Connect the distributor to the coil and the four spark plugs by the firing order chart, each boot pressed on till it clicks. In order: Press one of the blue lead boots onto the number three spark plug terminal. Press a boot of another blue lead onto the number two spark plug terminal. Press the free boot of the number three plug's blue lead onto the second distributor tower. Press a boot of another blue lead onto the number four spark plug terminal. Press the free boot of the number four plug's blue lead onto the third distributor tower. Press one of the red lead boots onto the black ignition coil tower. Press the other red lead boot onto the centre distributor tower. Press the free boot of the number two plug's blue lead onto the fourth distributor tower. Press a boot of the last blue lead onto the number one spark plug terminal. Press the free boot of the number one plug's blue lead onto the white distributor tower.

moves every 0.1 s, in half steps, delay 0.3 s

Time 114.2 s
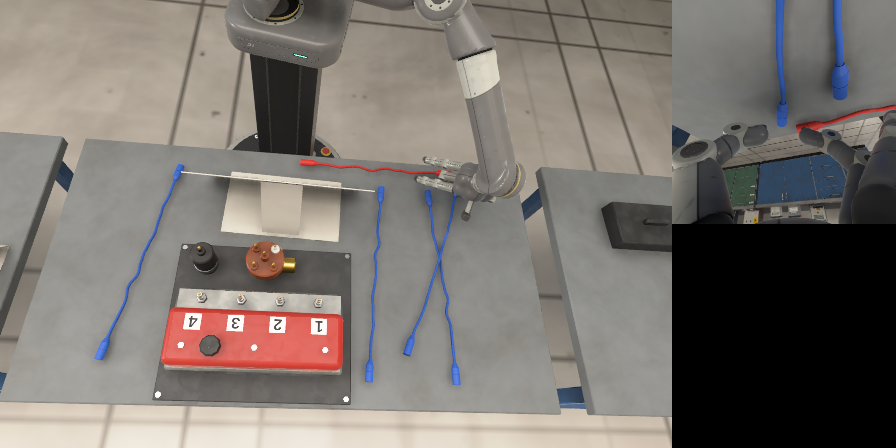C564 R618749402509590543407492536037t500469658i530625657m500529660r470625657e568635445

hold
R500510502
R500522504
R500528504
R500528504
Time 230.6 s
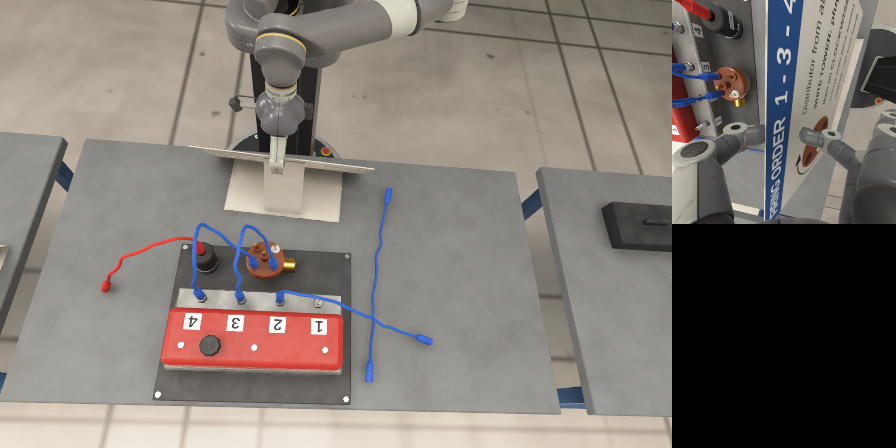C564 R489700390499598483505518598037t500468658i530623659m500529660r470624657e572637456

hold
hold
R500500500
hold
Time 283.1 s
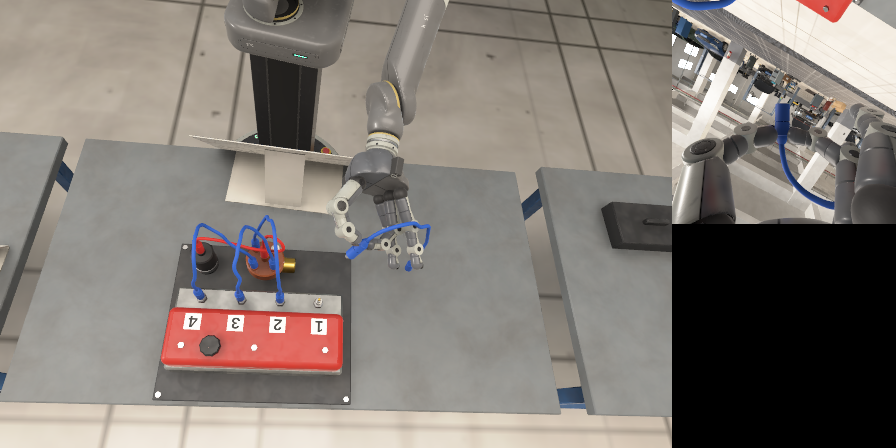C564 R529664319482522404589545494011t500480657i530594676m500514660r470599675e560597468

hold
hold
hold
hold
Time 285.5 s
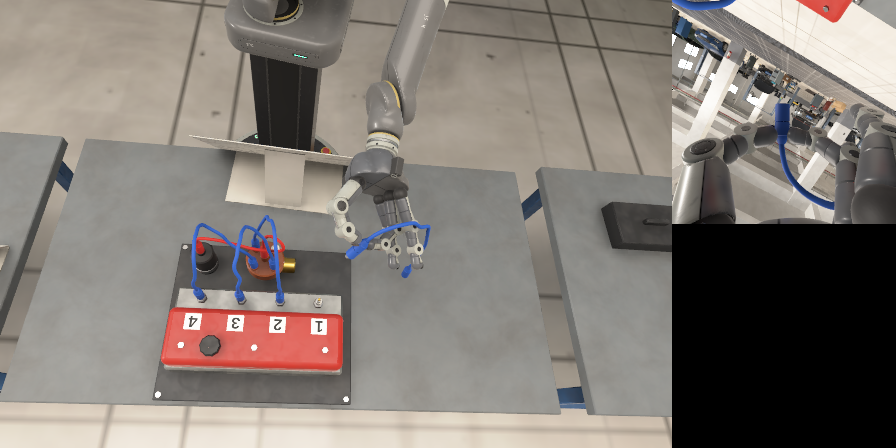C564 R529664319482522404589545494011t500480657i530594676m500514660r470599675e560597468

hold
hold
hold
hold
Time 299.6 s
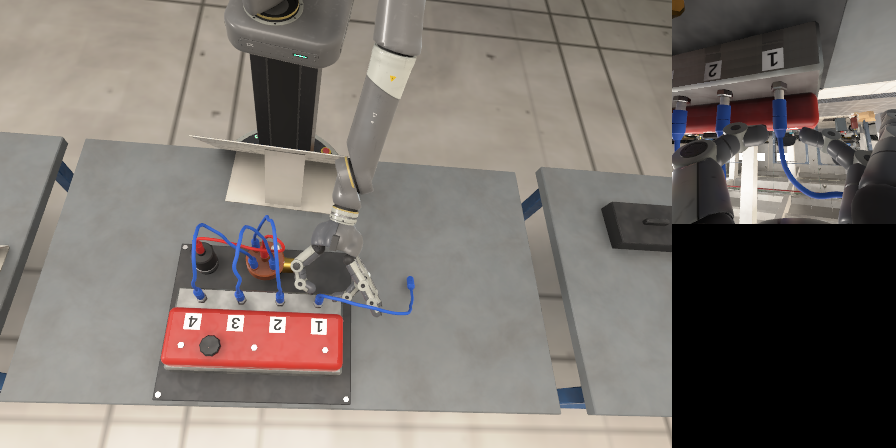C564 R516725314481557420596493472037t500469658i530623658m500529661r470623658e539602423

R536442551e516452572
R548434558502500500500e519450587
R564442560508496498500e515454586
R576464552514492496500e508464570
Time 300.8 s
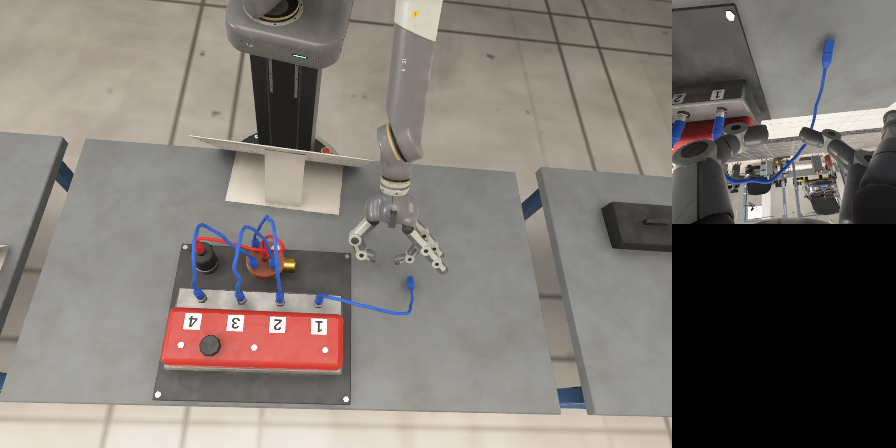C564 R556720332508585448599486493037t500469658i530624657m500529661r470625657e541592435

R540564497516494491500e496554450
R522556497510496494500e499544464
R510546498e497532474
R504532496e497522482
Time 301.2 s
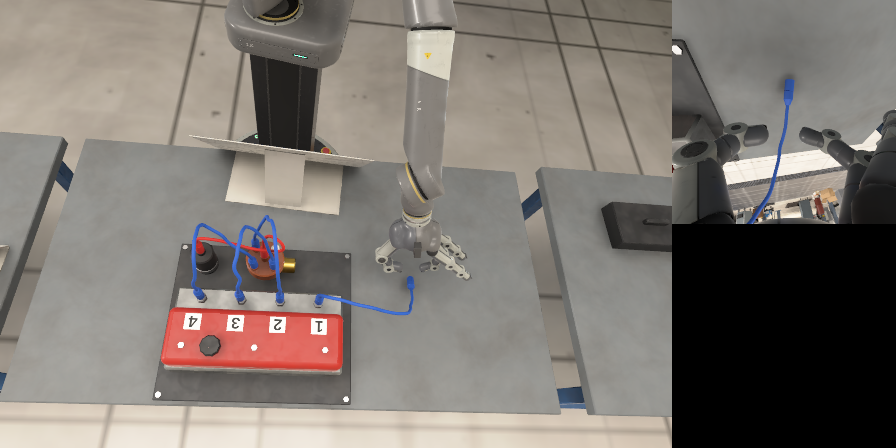C564 R573734332518594470598481499037t500469658i530624657m500529661r470625657e544606425

R500516498e498510490
Re498502496
hold
R500500500
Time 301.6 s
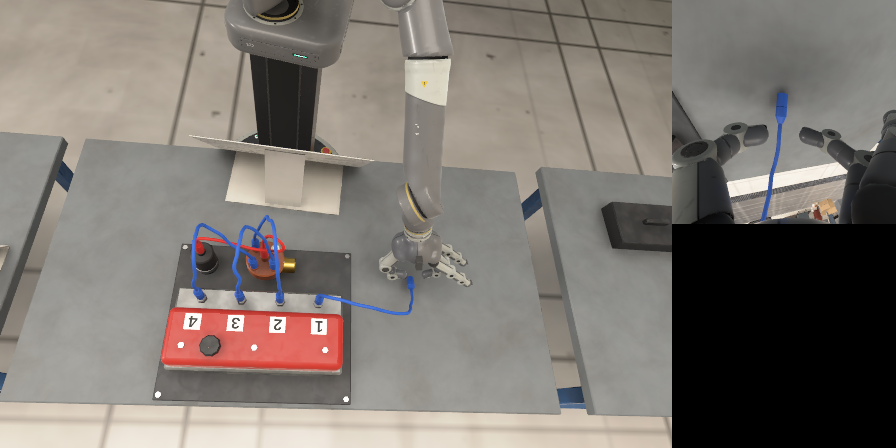C564 R575743332520594473598479499037t500469658i530624657m500529661r470625657e544611421

hold
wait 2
R500508496508498498500
R502520490516496495500
R503526484518496495500
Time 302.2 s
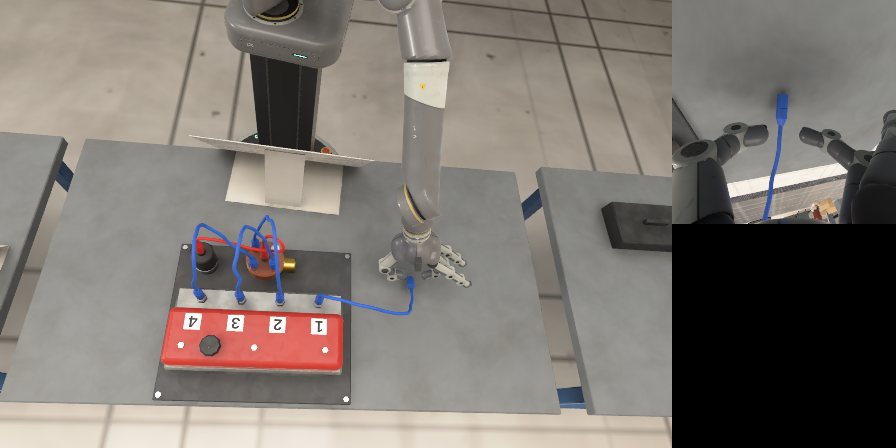C564 R575743332520594473598479499037t500469658i530624657m500529661r470625657e544611421

R504528486520496495500
R504528490516496495500
R502528492510498496500
R504522494
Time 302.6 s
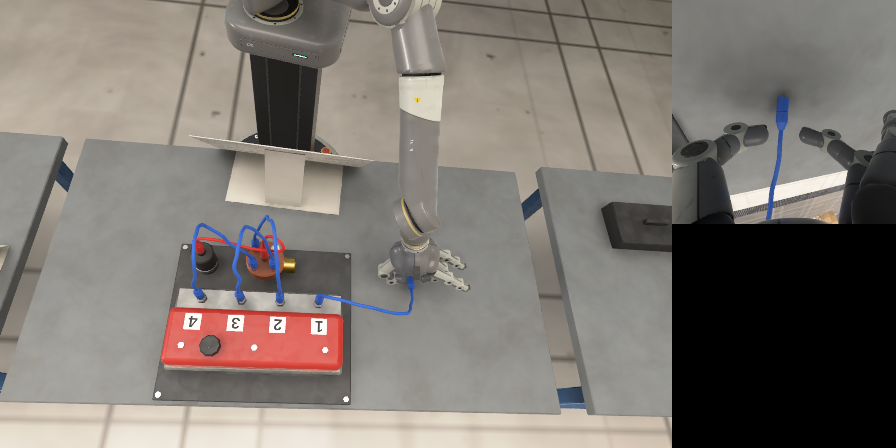C564 R576748330523596484597476499037t500469658i530624657m500529661r470625657e540620413

R504516496502500498500
hold
R500502500
hold
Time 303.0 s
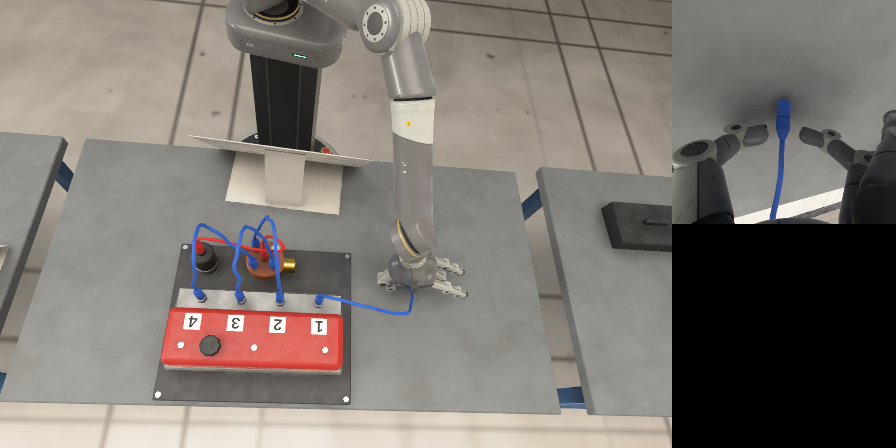C564 R577753328525596491597474499037t500469658i530624657m500529661r470625657e539626409

hold
Rt500505500m500494499
hold
hold
Rt500503500m500495500
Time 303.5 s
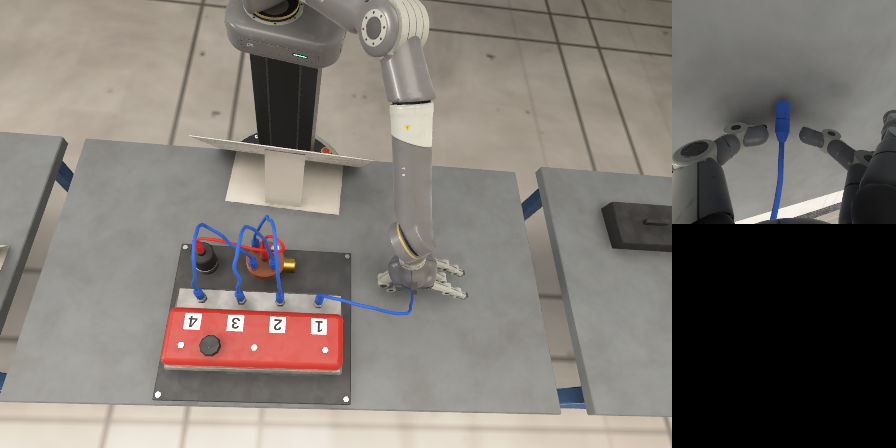C564 R577754328526596491597474499037t500469658i530624657m500529661r470625657e539626409

Rt500502500m500495500
Rt500503500
Rt500503500m500495500
Rt500504500m500495500
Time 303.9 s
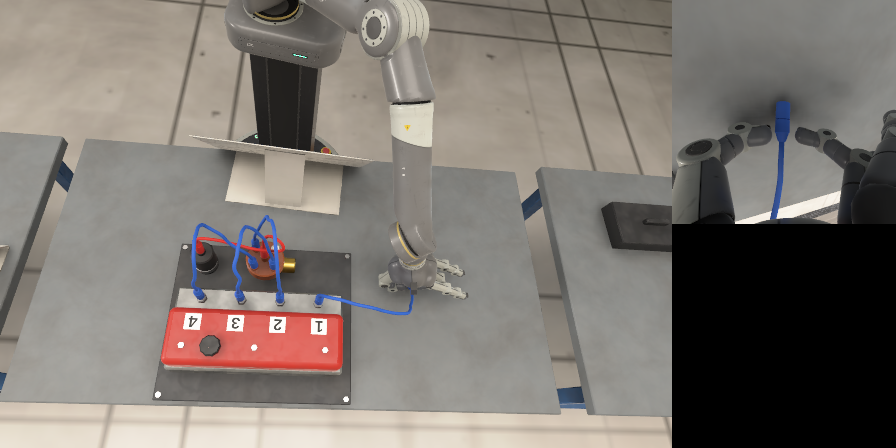C564 R577754328526596491597474499026t500474658i530624657m500523660r470625657e539626409

Rt500504500m500495500
Rt500504500m500495500
Rt500500499m500499500
Rt500506496i500497503m500490494r500497503
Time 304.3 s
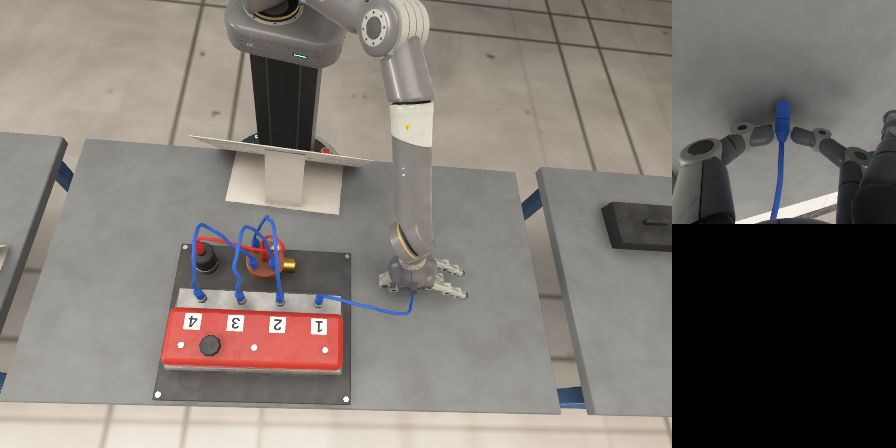C564 R577754328526596491597474499017t500477658i530624657m500517660r470625657e539626409

Rt500513492i500494505m500479486r500493506
Rt500518489i500493506m500472480r500493506
Ri500492506m500474482r500492506
Rt500518491i500492506m500472482r500492506
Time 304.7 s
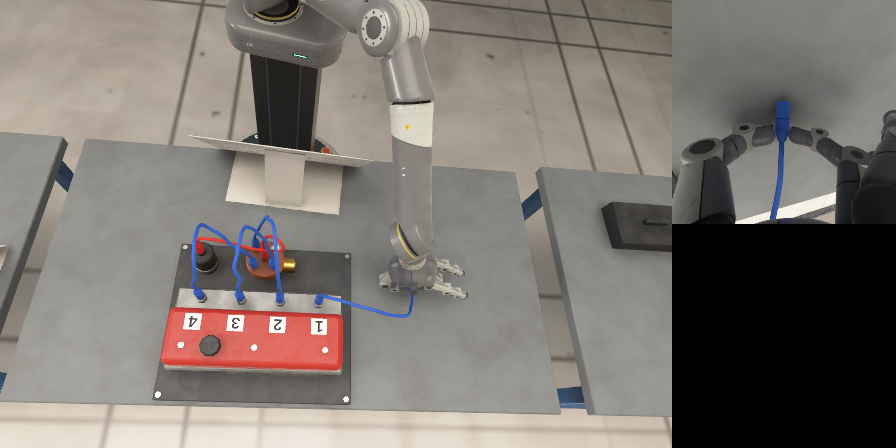C564 R577754328526596491597474499013t500478657i530623658m500514659r470624658e539626409

Ri500492506r500492506
Rt500518490i500492505m500472481r500492505
Ri500492505r500492505
R498486500i500492505r500493504
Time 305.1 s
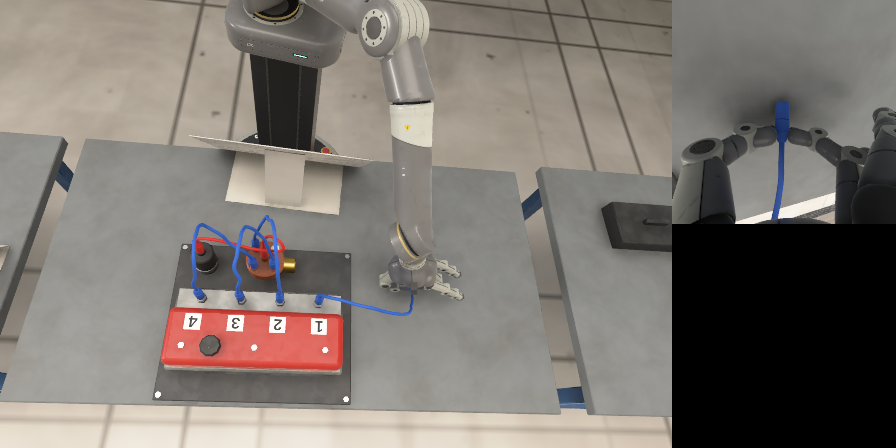C564 R577754328526596491597474499011t500480657i530614665m500514659r470614666e539626409

R494460500498500500500i500492505r500492504
R482436499494500500500i500492505r500493504
R466424499490502500500
R444432498486506500500i500496502r500495502e477418523
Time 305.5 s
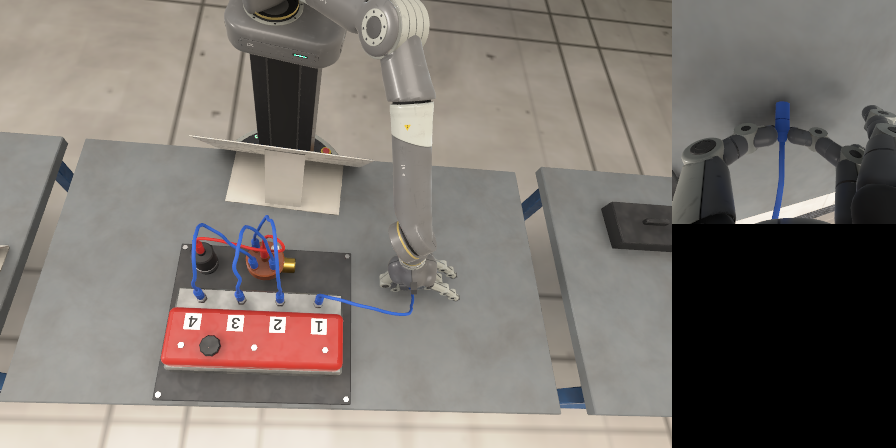C564 R576752328526596491597474499011t500480657i530605671m500514660r470605672e538623410

R424452500482508501500
R408472505478510503500
R402480513478514505500i500498500r500498501
R397484525478516509500
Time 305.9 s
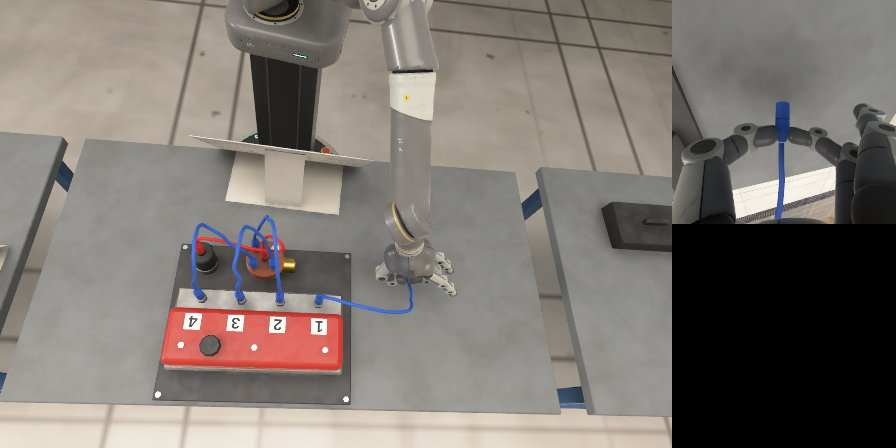C564 R567737328526595481596474499011t500480657i530598675m500514660r470597675e534606415

R389486534480520515500
R387488536481524519500
R395494531481526523500e446462504
R391494522483532527500e476480509
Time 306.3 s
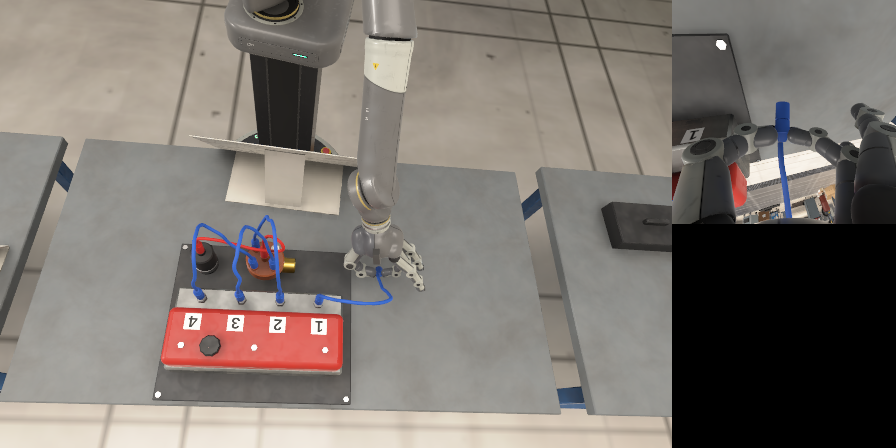C564 R545733331518591463597478492011t500480657i530595676m500514660r470595676e524591419

R390490512481538527500e517494517
R392476514483546523500e533494525
R399454519485550517500
R403446521488548512500
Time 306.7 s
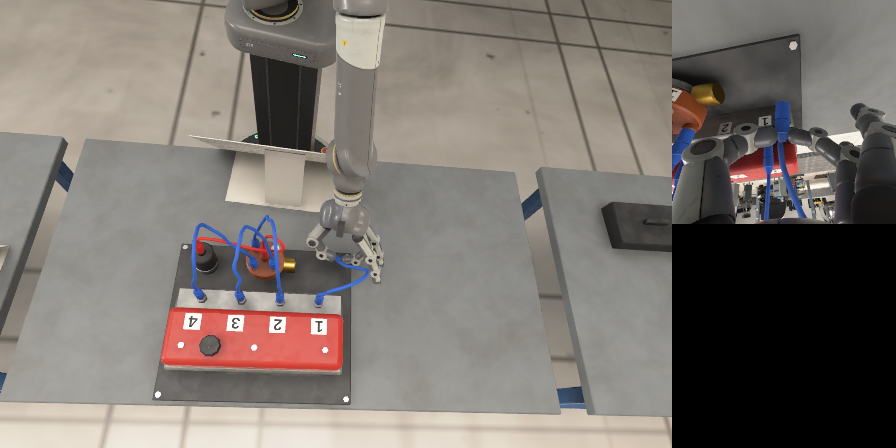C564 R520730337493586449596492473011t500480657i530595676m500514660r470595676e516585421

R409452523492546508500
R426474516496538506500
R444502508498528504500
R464520499498518502500
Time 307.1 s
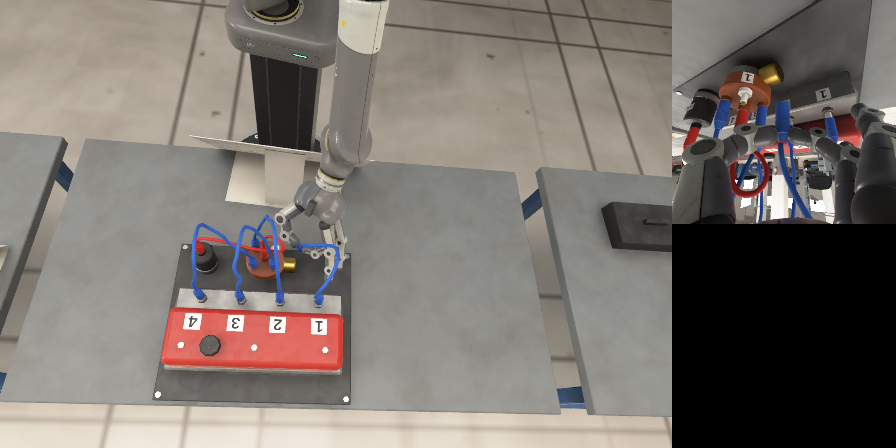C564 R497720341466578448581497442011t500480657i530595676m500514660r470594676e516580427

R482524495t500517490i500499501m500471479
R494516496500502502500
hold
R500502500
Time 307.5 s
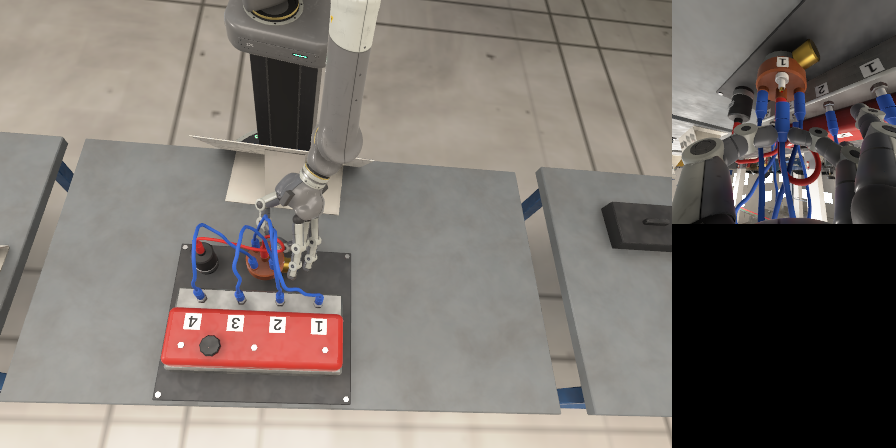C564 R486721343455577454569498428011t500480657i530595676m500514660r470594676e516583423

hold
hold
hold
R502508502
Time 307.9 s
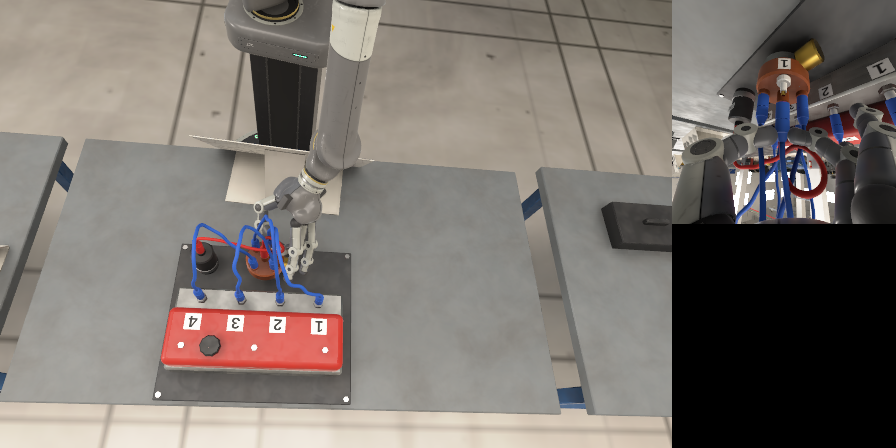C564 R485723343454576455569499428011t500480657i530595676m500514660r470594676e517584423

R502518502
R502520502
R502516502
R504510504
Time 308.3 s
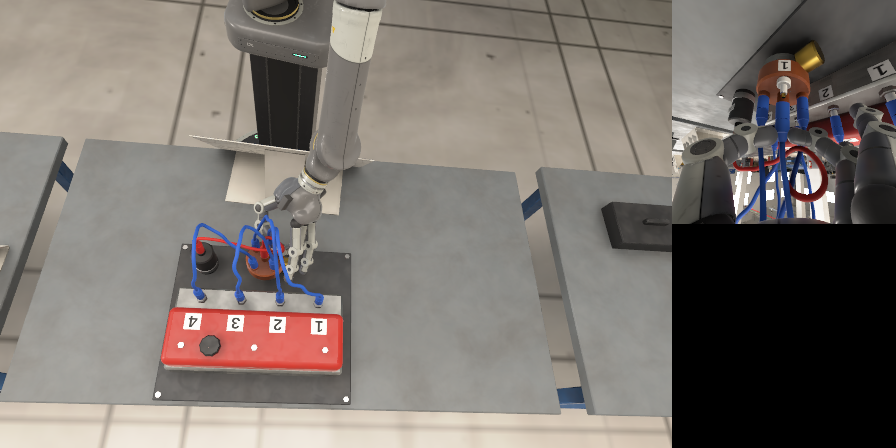C564 R486725343454576455569498428011t500480657i530594677m500514660r470594676e518585422

R506506506
R506504508
R506504508
R504508508
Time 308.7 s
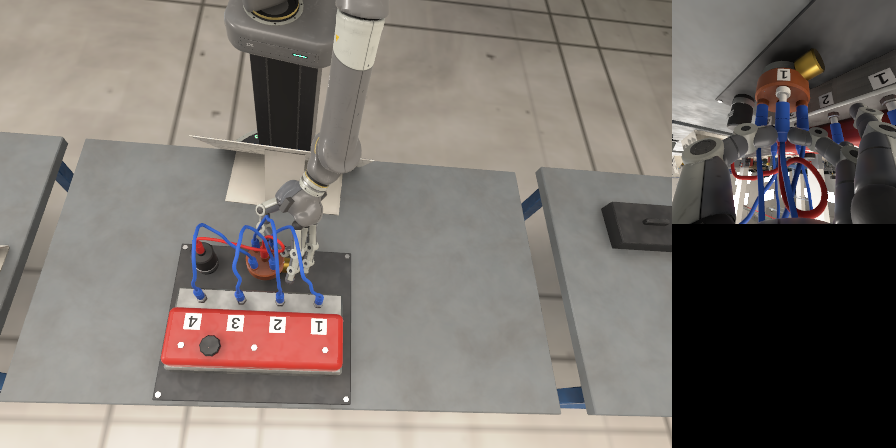C564 R487727344454576455569498428011t500480657i530594677m500514660r470594676e520587421

R502512504
R500516502
R500518502
R500518502
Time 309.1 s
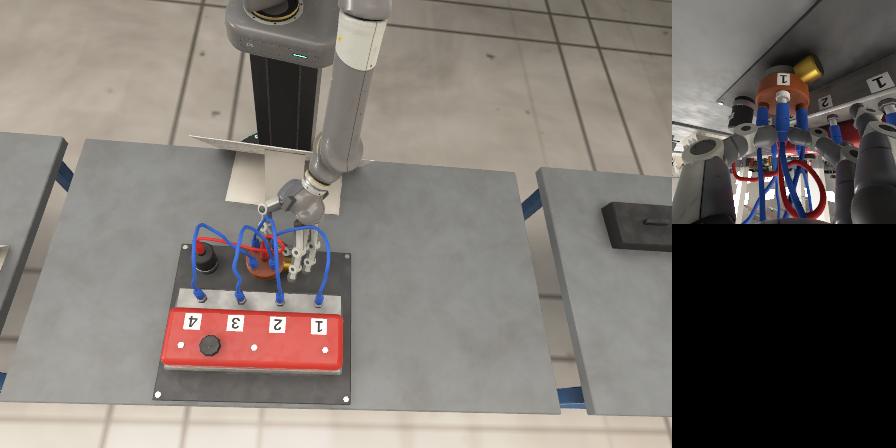C564 R488728345454576454569498428011t500480657i530594677m500514660r470594676e521587421

R500520502
R500522502t500519489m500470480
R500518502
R500518500502500498500
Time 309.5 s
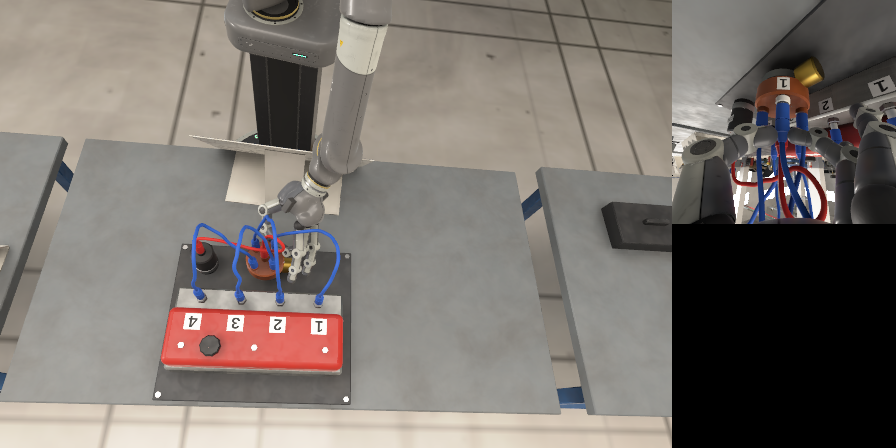C564 R487730345454576454569498428011t500480657i530594677m500514659r470594676e522589420

hold
hold
hold
R500506500
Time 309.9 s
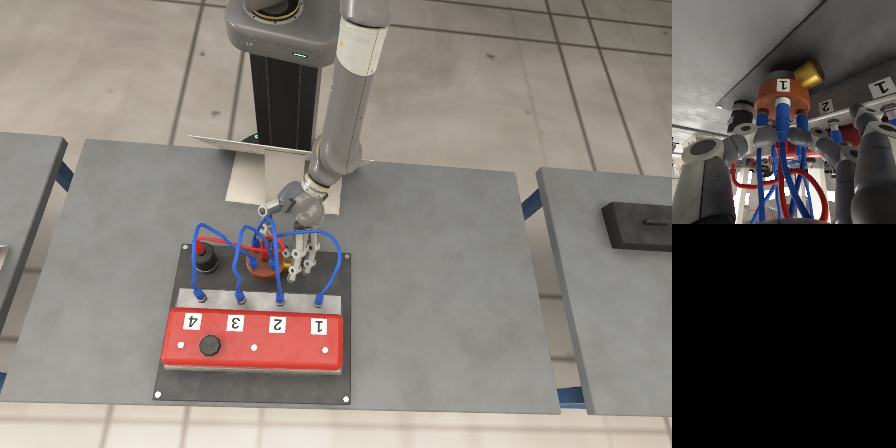C564 R487730345454576454569498427011t500480657i530594677m500514659r470594676e522589420

R500496502
hold
R498496500
hold
hold
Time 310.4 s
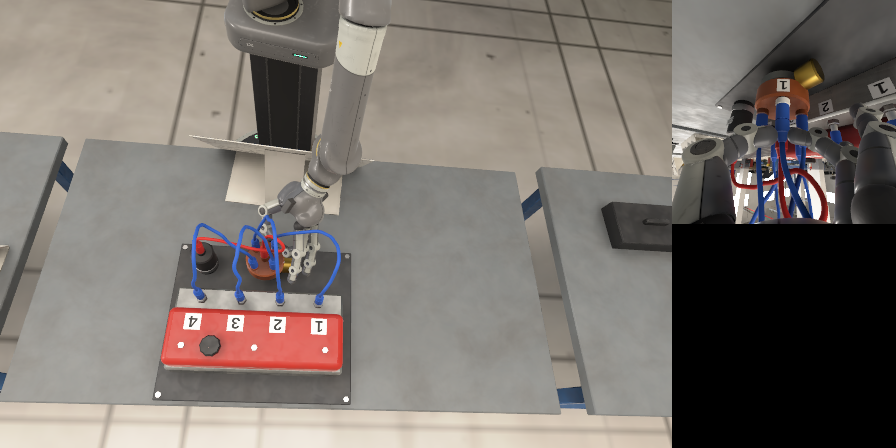C564 R488730345455577455569498428011t500480658i530594677m500514660r470594676e521589420

hold
R500498500t500517490i500503498m500473481r500503498
Rt500506496i500515492m500488491r500515492
R500498500500500500500t500494499i500522487m500508498r500517491
R502498500t500488502i500526483m500515500r500522486
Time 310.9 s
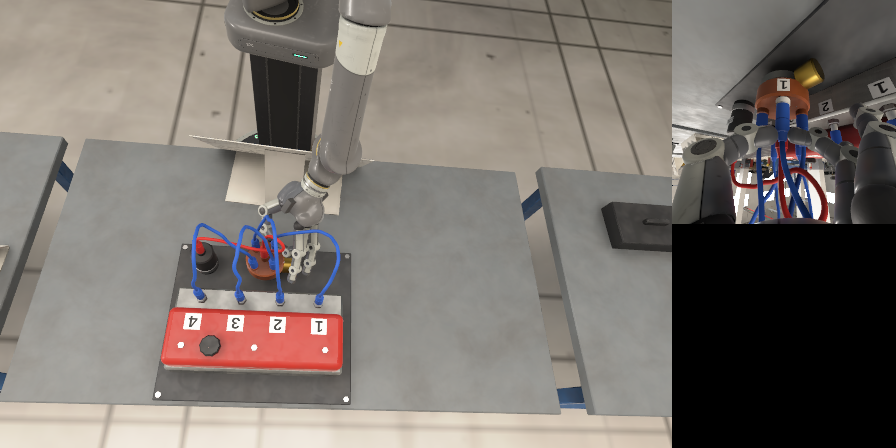C564 R488730345455577455569498428010t500480658i530594676m500514660r470594676e521589420

R502498502t500487502m500517501r500517488
R504498502t500491501i500510492m500512501r500513489
R508496502t500496500m500504501
R510494502t500500499
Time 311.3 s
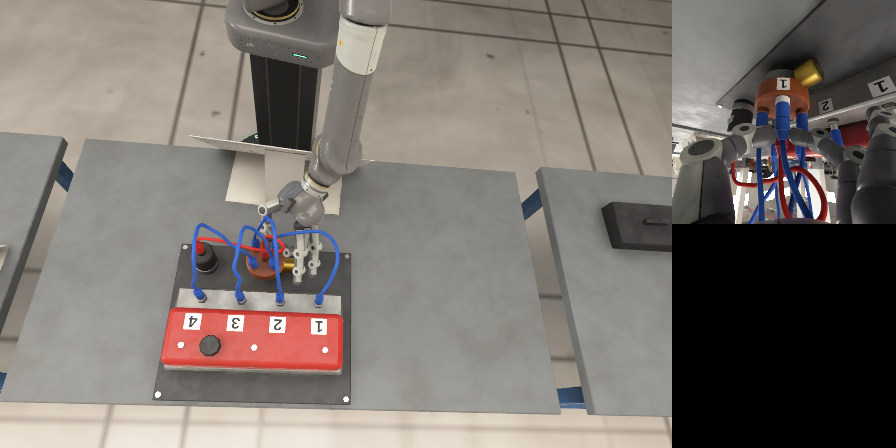C564 R488730345454577455569498428025t500474658i530618662m500522659r470614665e521588421

R508496502m500499500
Rr500501500
hold
hold
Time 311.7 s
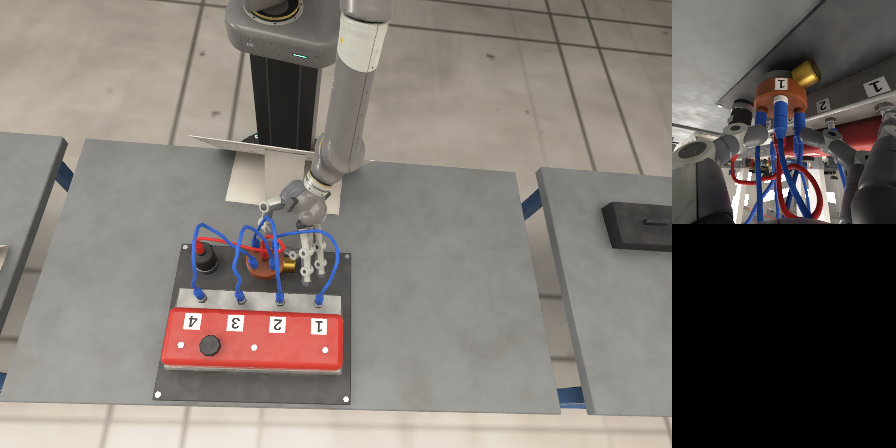C564 R489729345455577455569498428038t500468658i530624657m500530660r470624657e521587421

R514488502
R532476503502500500500
R554462506506500500500
R570454506510498498500
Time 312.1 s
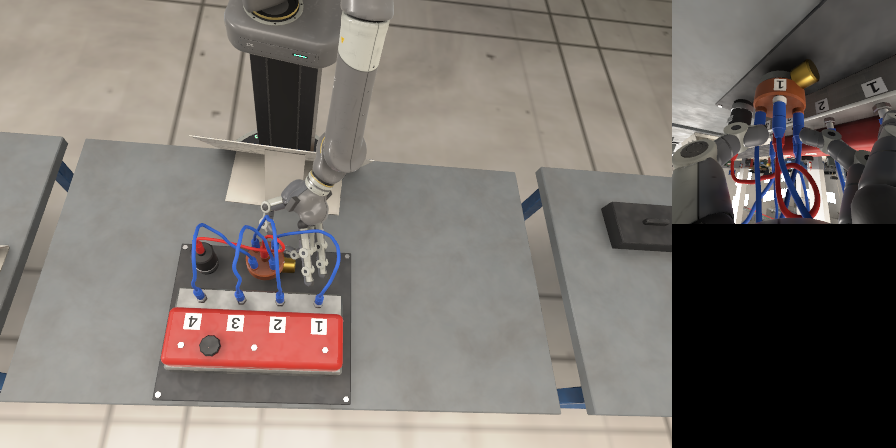C564 R490728345454577455569498428037t500469658i530624657m500529660r470625657e521587422

R574450506520494495500
R570452504528492495500
R560456504534486491500
R554456506538478487500
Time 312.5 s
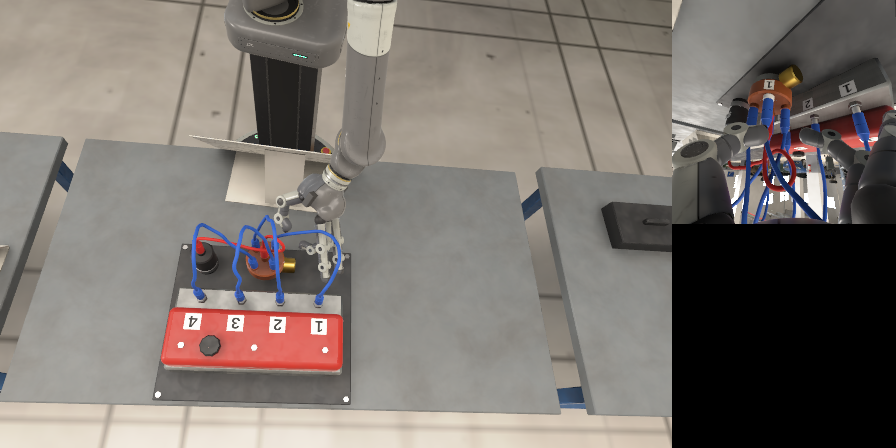C564 R503720347456580458570502429037t500469658i530624657m500529660r470624657e516580426

R545450515538468487500
R537442525536460485500
R531432537530452487500
R526424549524446491500
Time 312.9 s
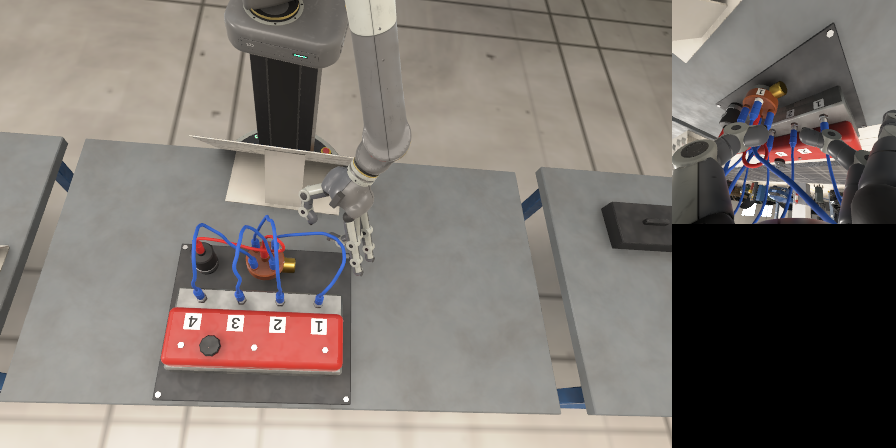C564 R516710348466591475580513441037t500469658i530625657m500529660r470625657e504575426

R518422557518444493500
R508426560514444494500
R492444554510442492500
R474462551508442490500
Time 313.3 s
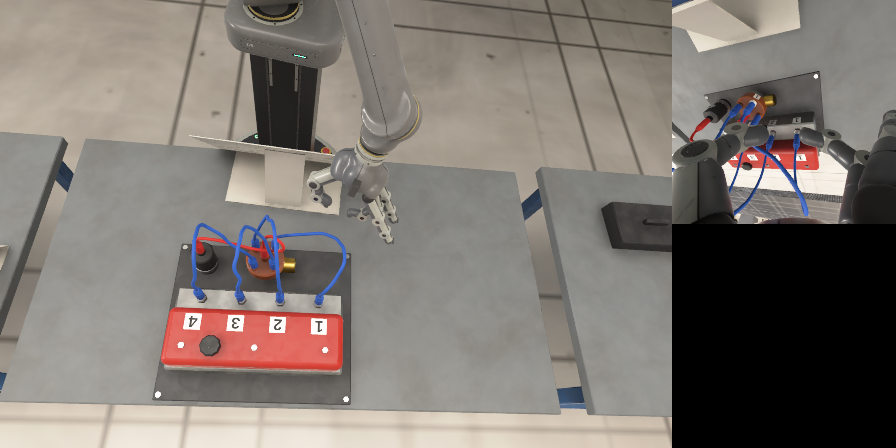C564 R523695358481597483597515479037t500469658i530625657m500529660r470625657e492566436

R454478548504444492500
R439488546500444496500
R432496548500444502500
R428498548500446506500
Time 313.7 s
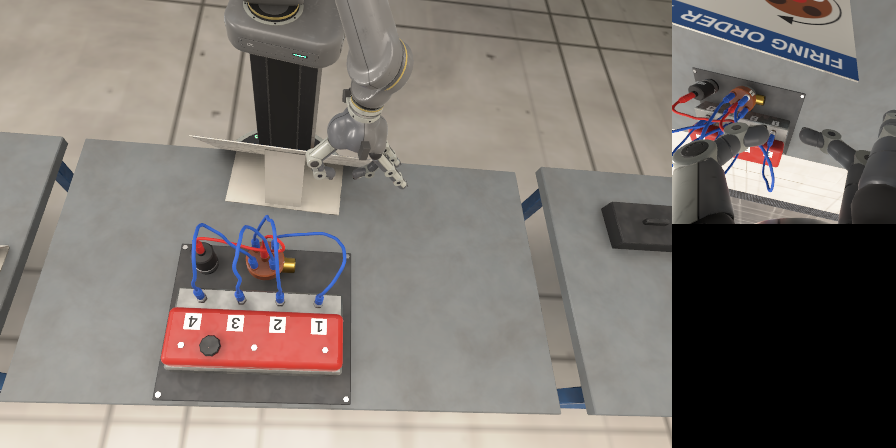C564 R521684370494598483597509523037t500469658i530625657m500529660r470624657e483558453

R424502551500446508500
R422508551500446510500
R427520546502452510500
R439530538502460510500
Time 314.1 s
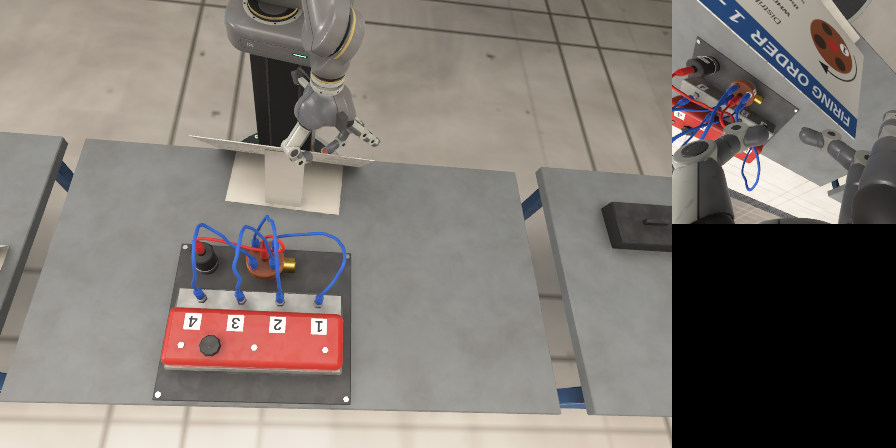C564 R506683380500598482578511561037t500469658i530625657m500529660r470624657e481554469

R461534523502472508500
R480532513502486506500
R492522506
hold
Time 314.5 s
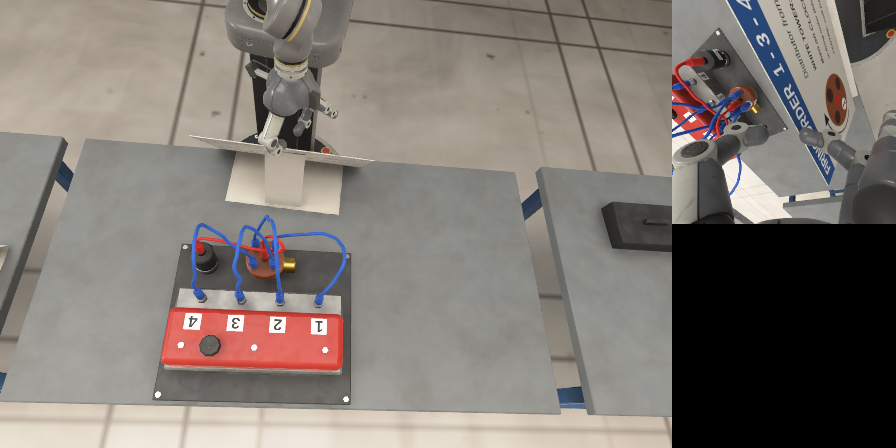C564 R492688390500598482552515584037t500469658i530625657m500529660r470624657e482554474

hold
hold
hold
R500508500
